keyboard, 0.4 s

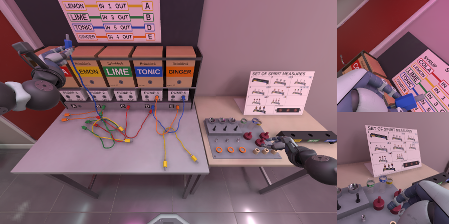R 413 458 274, -37 77 52, 82 1 57, 17, tips 13 19 105, 13 59 105, 6 36 62, -8 34 56. L -325 138 423, 35 -18 92, 93 -8 -37, 5, tips 10 -28 104, 15 -52 106, 6 -38 53, -8 -36 47. Base. Head 0 45. Camera 649, 0 71 71, 100 0 0

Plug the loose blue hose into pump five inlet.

R> x1 L> a2 r32 s6 i3 l2 x5 thumb 1 8 4 index -2 -7 4
